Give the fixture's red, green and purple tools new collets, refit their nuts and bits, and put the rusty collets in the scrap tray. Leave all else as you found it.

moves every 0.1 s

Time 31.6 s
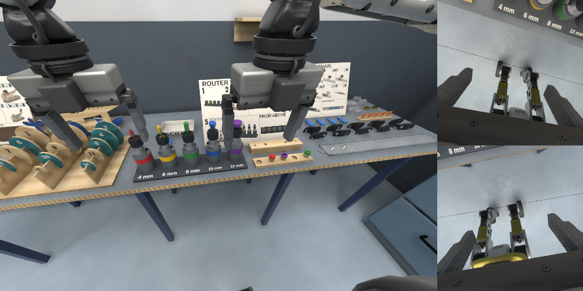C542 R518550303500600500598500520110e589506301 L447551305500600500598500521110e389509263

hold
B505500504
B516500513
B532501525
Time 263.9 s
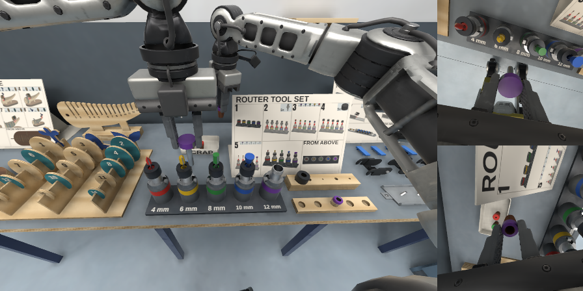C542 R500563363495599509537511408024e561519315 L483552304500600500600500507033e415506282

R482512521501518502500
R481519521501518503500
R483532519501517503500
R486544516501514502500
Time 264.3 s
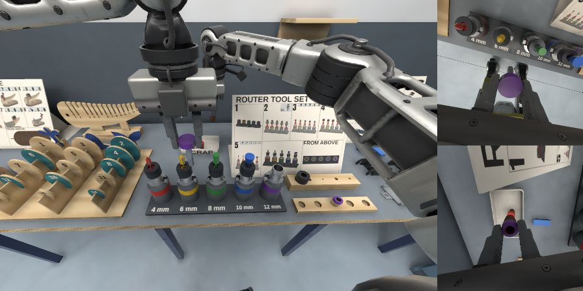C542 R493571371494599511514512402024e550524317 L483552304500600500600500507033e415506282

R490551511501509501500
R494553506501505501500
R498554502
R500554501
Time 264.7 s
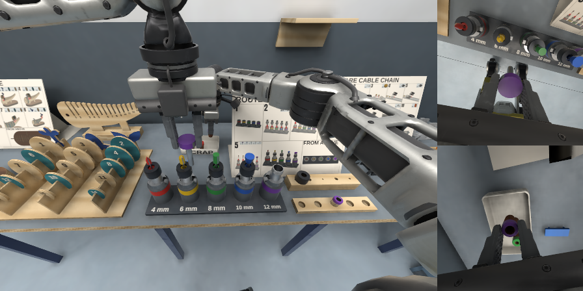C542 R491597374494599513505513401024e546535318 L483552304500600500600500507033e415506282

R500547500
R500537500500500500500
R500525499
R500516499
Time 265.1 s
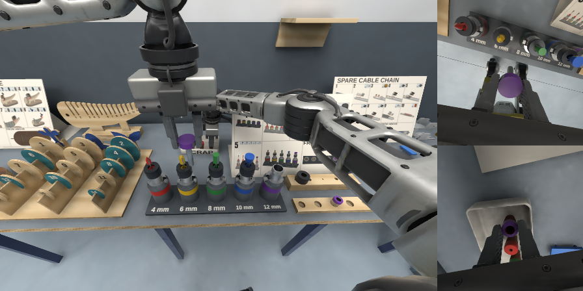C542 R491611374494599513505513401024e544544317 L483552304500600500600500507033e415506282

R500507500
hold
hold
R500500500500500500511
hold
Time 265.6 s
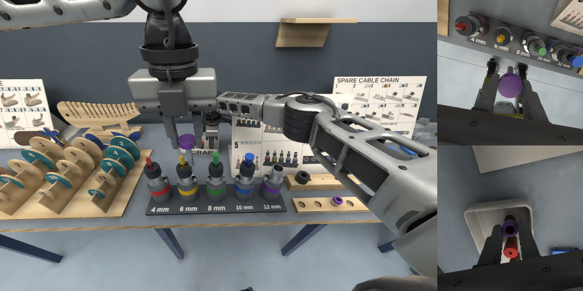C542 R490612374494599513505513401029e544545317 L483552304500600500600500507033e415506282

hold
hold
R500498500
R500486500
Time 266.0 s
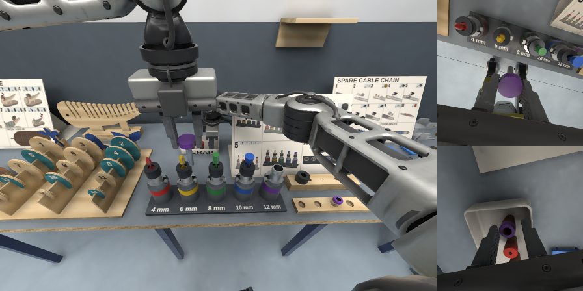C542 R491612374494599513505513401035e544545317 L483552304500600500600500507033e415506282

R500472500
R500458500
R501449499
R502445497
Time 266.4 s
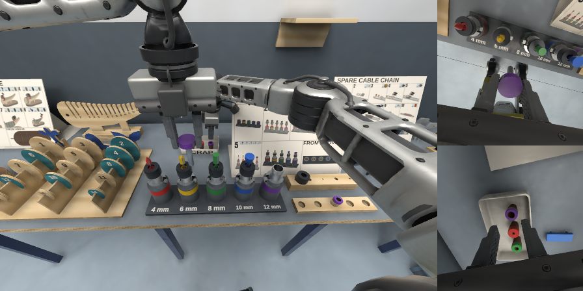C542 R491596374494599513505513401035e546536318 L483552304500600500600500507033e415506282

R505446493499500500507
R510450485
R515454477
R522462469499500499500
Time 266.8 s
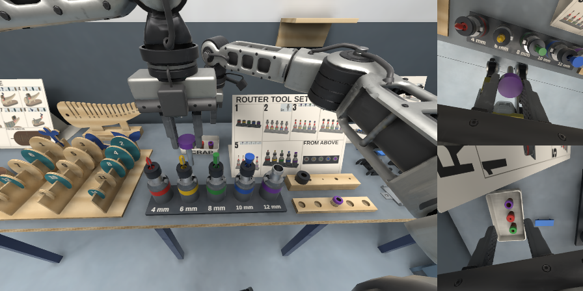C542 R495574368494599512505513401042e555525317 L483552304500600500600500507033e415506282

R528470464498500499500
R534481462
R539491463498500499500
R544501466497500499500
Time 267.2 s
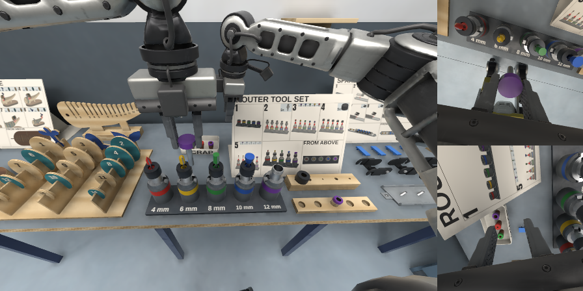C542 R508565353495599511505511401042e574521313 L483552304500600500600500507033e415506282

R546508469497500499500
R547514471497500499500
R547518473
R547520475497500499500
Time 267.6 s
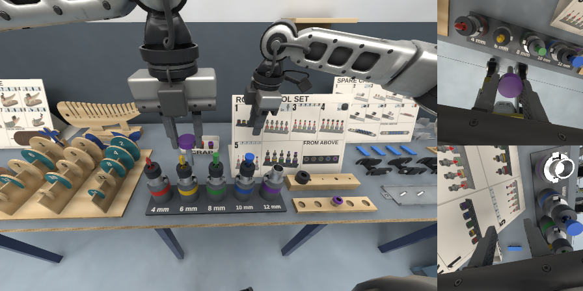C542 R528569340496600509505509401042e594525304 L483552304500600500600500507033e415506282

R547520475
R547520475497500499500
R547519475
R547519475498500498500
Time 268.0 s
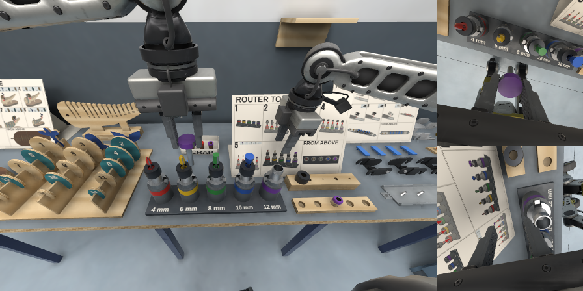C542 R548578330497600506505506400042e611531289 L483552304500600500600500507033e415506282

R547519475498500498500
R546519476498500499500
R547519476498500499500
R547518475498500499500
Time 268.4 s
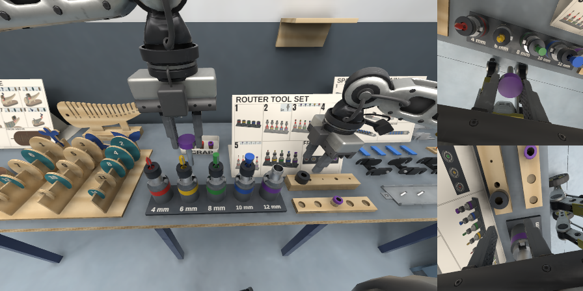C542 R568586319498600503506503400042e622536269 L483552304500600500600500507033e415506282

R547518475498501499500
R546519475498500499500
R543519477498500498500e505507454
R530521484
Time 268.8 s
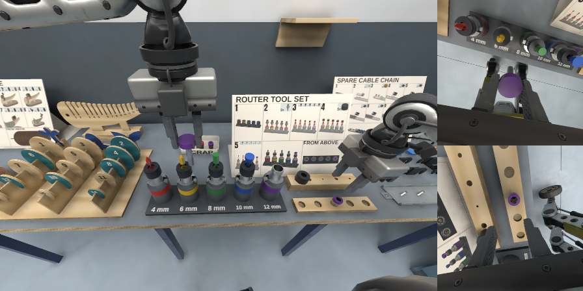C542 R585593310499600501505501400042e626538248 L483552304500600500600500507033e415506282

R515522493
R505515498
hold
hold
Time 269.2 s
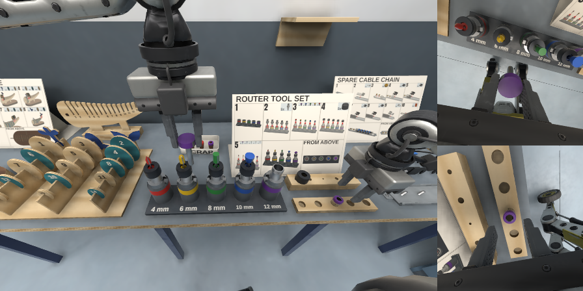C542 R591599306500600500505500400042e627538244 L483552304500600500600500507033e415505282

hold
R500508501
R499516502
R499522501
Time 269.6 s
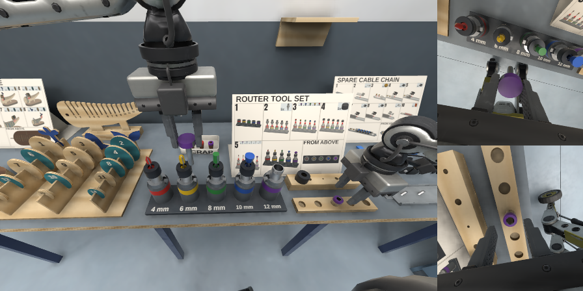C542 R591604307500600500505500400042e627538245 L483552304500600500600500507033e415505282

R499522500
R500519499
R500514500
R500508500
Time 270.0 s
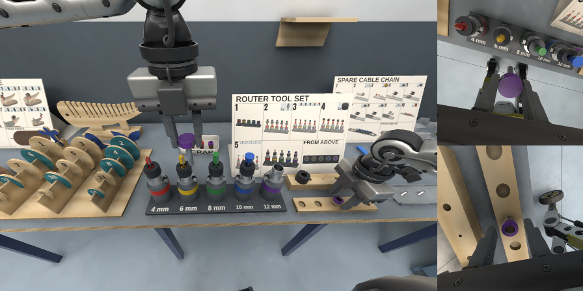C542 R591611307500600500505500400042e627538247 L483552304500600500600500507033e415505282

hold
hold
R500499500500500500460
R500499500500500500460
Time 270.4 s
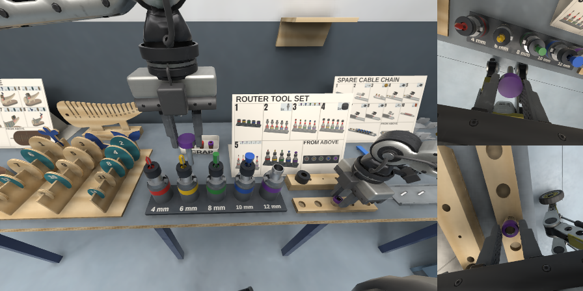C542 R591611307500600500505500400023e627538247 L483552304500600500600500507033e415505282

R500500500500500500473
hold
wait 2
R500486500
R499471500
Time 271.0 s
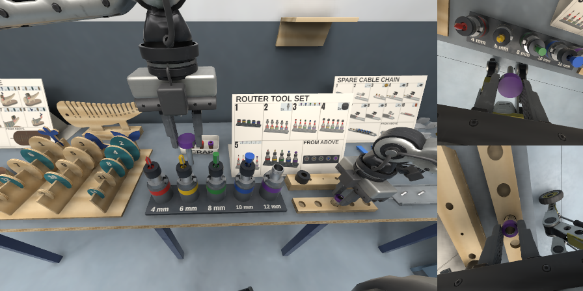C542 R591607307500600500505500400023e626537247 L483552304500600500600500507033e415505282

R495458501e499504495
R488453502
R475456505
R463464507
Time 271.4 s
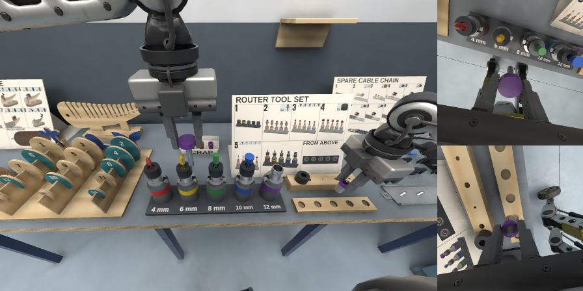C541 R583590308500600500505500400023e626539249 L483552304500600500600500507033e415506282

R455473509
R451480510
R449483510
R448483510500500501500
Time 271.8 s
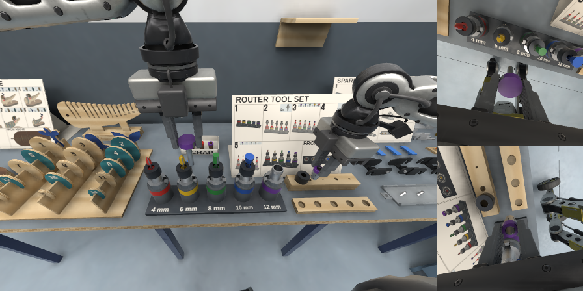C542 R562581313501600500505500400023e622535269 L483552304500600500600500507033e415506282

R449483510
R451484509e472485546
R459487508e475486536
R470490506e478489526
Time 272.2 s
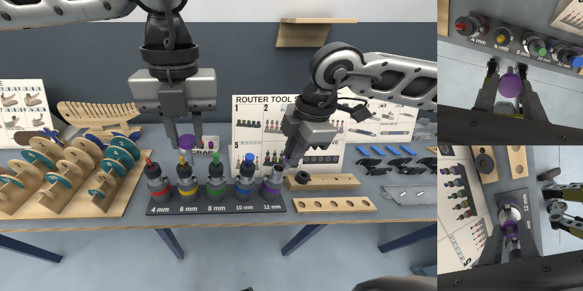C542 R543575316501600500505500400023e611529289 L483552304500600500600500507033e415506282

R484495503
hold
hold
hold
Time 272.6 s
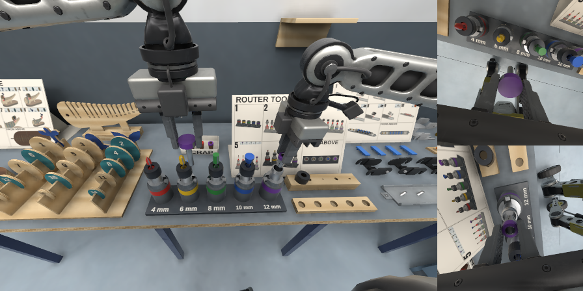C542 R541574317500600500505500400023e608528292 L483552304500600500600500507033e415506282

hold
hold
R501508500
R501517500
R500521500
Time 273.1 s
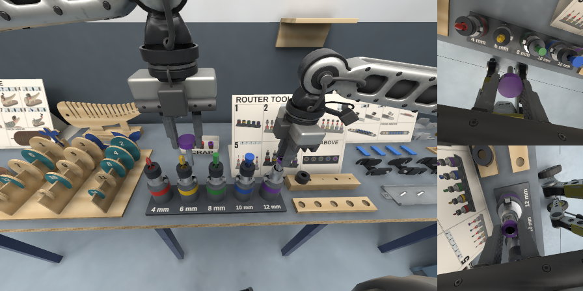C542 R541577317500600500505500400023e608529292 L483552304500600500600500507033e415506282

R500518500
R500514500
R500510500
R500506500
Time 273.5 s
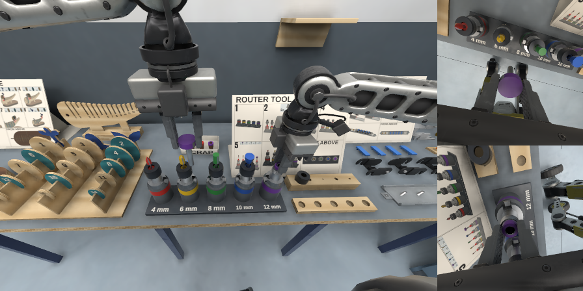C542 R541584317500600500505500400023e609532292 L483552304500600500600500507033e415506282

hold
hold
R500500500500500500517
hold
hold
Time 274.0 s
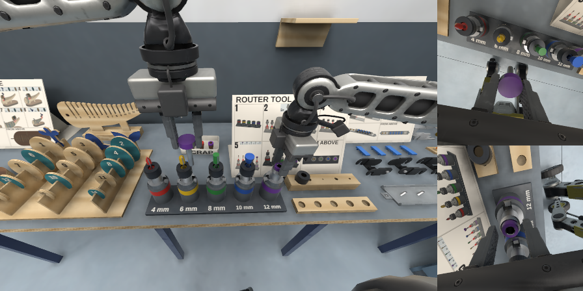C542 R541584317500600500505500400040e609532292 L483552304500600500600500507033e415506282

hold
R500498499
R501486500500499500500
R502475500500497500500
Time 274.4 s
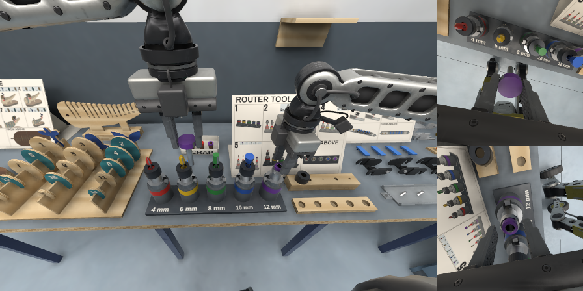C542 R541582317500600500506500400040e609531292 L483552304500600500600500507033e415506282

R505481502500491500500
R509494503500484500518
R512501504500481500500
R512503504500481500500
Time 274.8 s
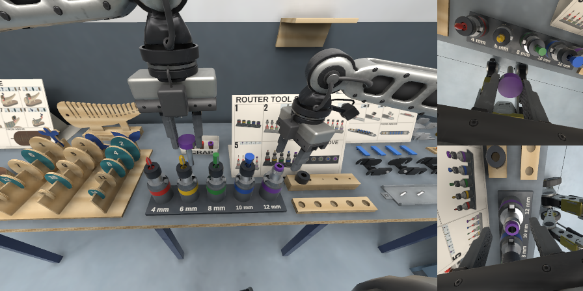C542 R545578318500600500529500404058e610531290 L483552304500600500600500507033e415506282

R511504504500480500500
R511504504500480499500
R512504503500481499500
R512503503500481500500e506499491
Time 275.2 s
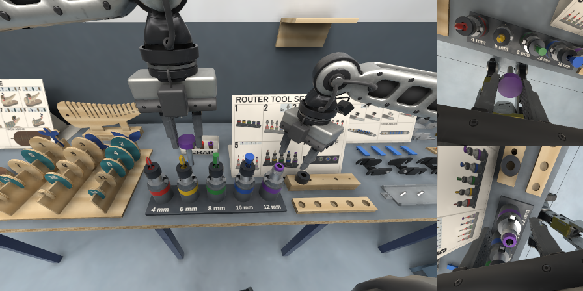C542 R550579320500600500555500416058e613532287 L483552304500600500600500507033e415506282

R511503503500480500500
R511503504500480500500
R512504504500481500500
R512504504500481500500
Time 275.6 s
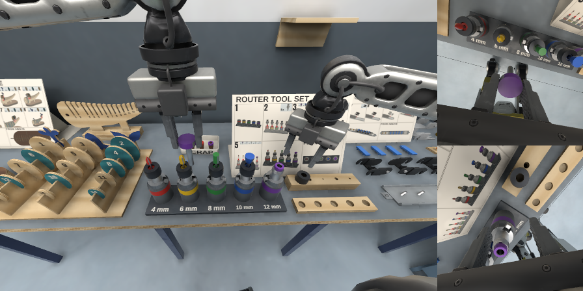C542 R555581321500600500576500436058e615533283 L483552304500600500600500507033e415505282

R511503503500480500500
R511503503500480500500
R512504504501481500500
R512504504501481500500
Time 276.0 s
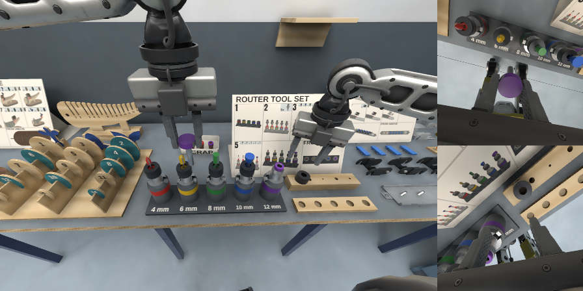C542 R559582323500600500590500457058e617534280 L483552304500600500600500507033e415506282

R511504504500481499500
R511504504500480499500
R511504503500480500500
R512503503500481500500
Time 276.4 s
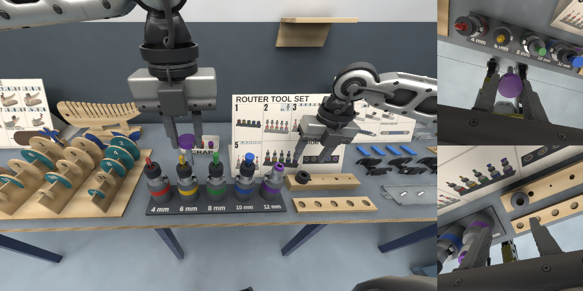C542 R565584324500600500599500488058e619535277 L483552304500600500600500507033e415506282

R512503504500481500500
R511506504500480500500
R511516503500481500500
R510526503500483499500
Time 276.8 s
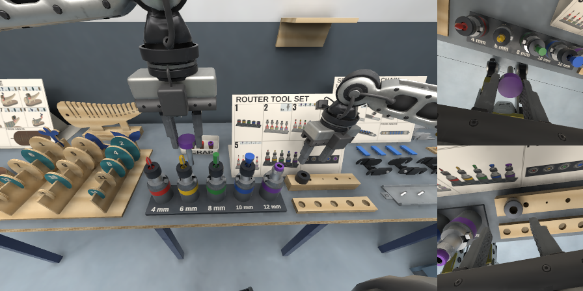C542 R569587326500600500599500513058e620536275 L483552304500600500600500507033e415506282

R507530502500489499500
R503528501500495500500
R501517500
R500506500
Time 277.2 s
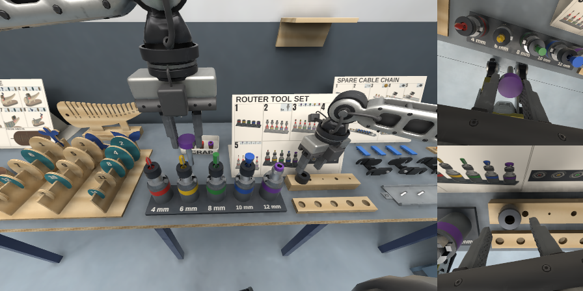C542 R571598326500600500597500524058e620538274 L483552304500600500600500507033e415506282

hold
hold
R500507500
R499516500
R499522500
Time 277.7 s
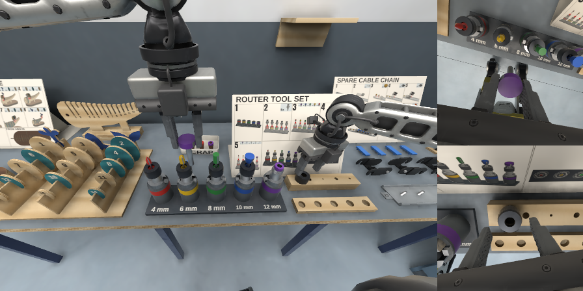C542 R571601326500600500597500524058e620538274 L483552304500600500600500507033e415506282

R500522500
R500519500
R500514499e499500503
R500507500e500497501
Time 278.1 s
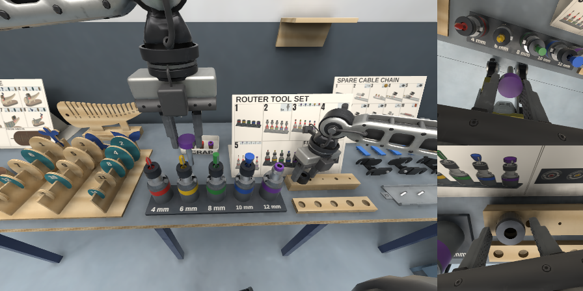C542 R571610326500600499597500524058e619539276 L483552304500600500600500507033e415506282

hold
hold
hold
R500500500500500500460
R500500500500500500460
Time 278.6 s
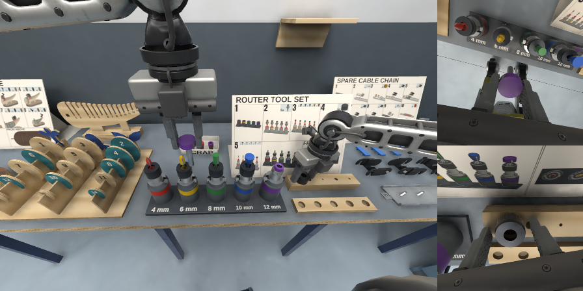C542 R571610326500600500597500524056e619539276 L483552304500600500600500507033e415506282

R500500500500500500460
R500500500500500500490
R500500500500500500490
R500500500500500500490
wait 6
R499488500500499500500
R498474499
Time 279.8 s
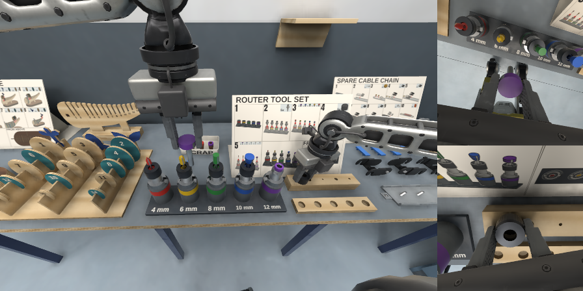C542 R571609326500600500597500524041e619539275 L483552304500600500600500507033e415506282

R496461498501497500500
R492454497500494500500
R486455496500490500500
R480461494500486500500
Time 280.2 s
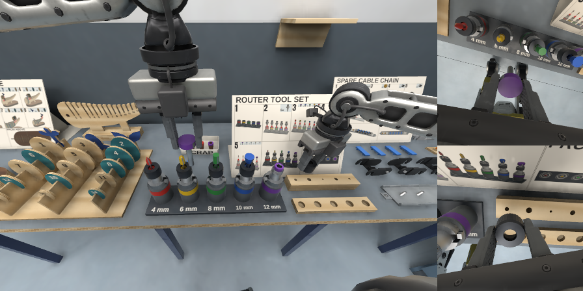C541 R568593325500600500595500530041e620536275 L483552304500600500600500507033e415506282

R477471493499483500500
R476480492499482500500
R475488492500482500500
R475492492500483500500
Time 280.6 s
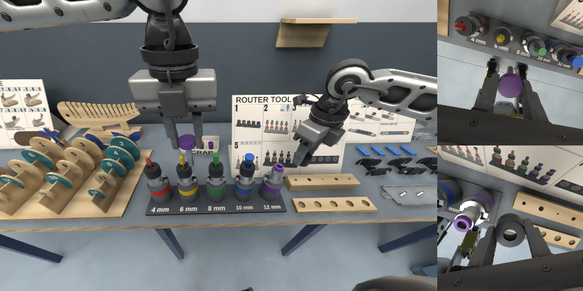C542 R557582322500600500583500555041e616534281 L483552304500600500600500507033e415506282

R475492492500483500500e489493516
R476492493500483500500e490492515
R476492493500482500500e488493516
R477493493500483500500
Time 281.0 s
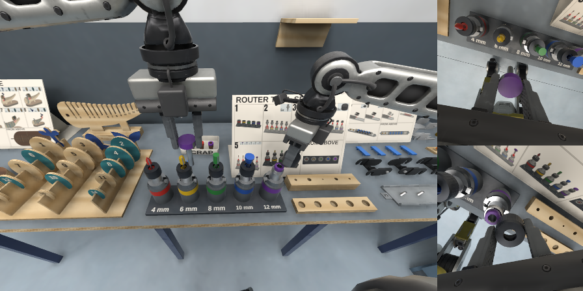C542 R547578319500600500566500575041e611531288 L483552304500600500600500507033e415506282

R482498494500487500500
R487502496500491501500
R494503498
R498501499500499500500
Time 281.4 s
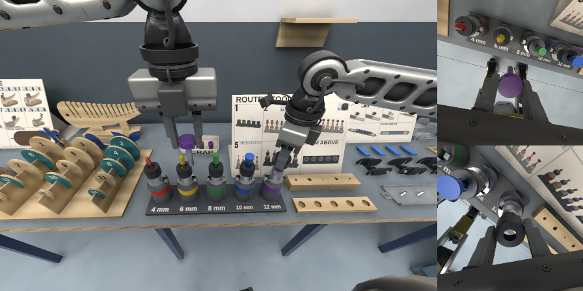C542 R541578317500600500555500584041e608531292 L483552304500600500600500507033e415506282

hold
hold
R501508500500498500500
R501516501500497500500
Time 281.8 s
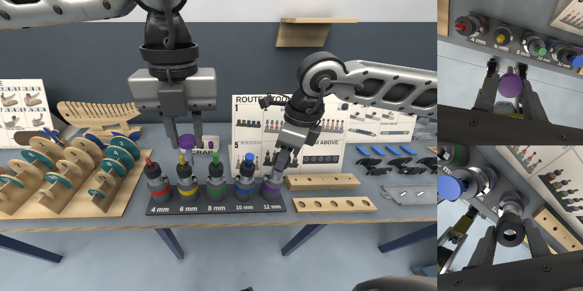C542 R541579317500600500554500584041e608531292 L483552304500600500600500507033e415506282

R501517501
R500513500
R500507500
R500502500
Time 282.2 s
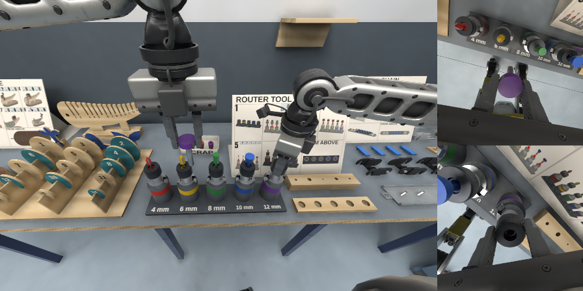C542 R541585317500600500553500585041e609533292 L483552304500600500600500507033e415506282

hold
hold
R500501500500523500500
R500501500500545500500
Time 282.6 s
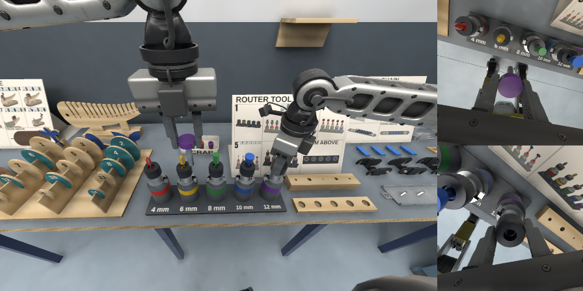C542 R541585317500600500570500572041e609533292 L483552304500600500600500507033e415506282

R500501500500555500500e500498500
R500501500500556500500
R501501500500556500500
R501501500500556500500
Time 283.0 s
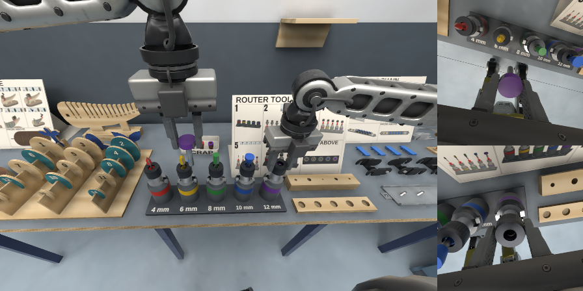C542 R541585317500600500600500498041e608533292 L483552304500600500600500507033e415506282

R501501500500556500500e501498499
R500501500500556500500
R500501500500556500500
R500501500500556501500
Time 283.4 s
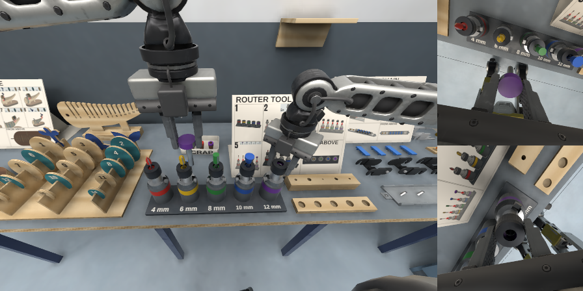C542 R541585317500600500574500433041e608533292 L483552304500600500600500507033e415506282

R500501500500556501500e502498498
R500501500500556500500
R500501500500556500500
R500501500500556501500
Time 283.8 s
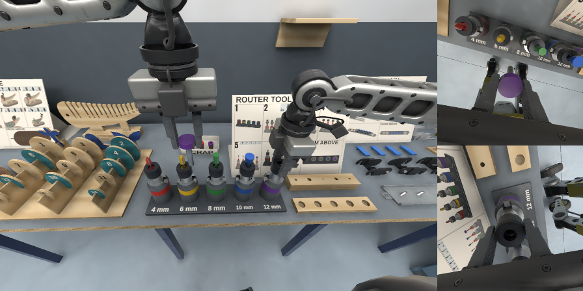C542 R541585317501600500501500400041e608532292 L483552304500600500600500507033e415506282

R500501500500556501500e500498499
R500501500500556500500
R500501500500556500500
R500501500500556500500
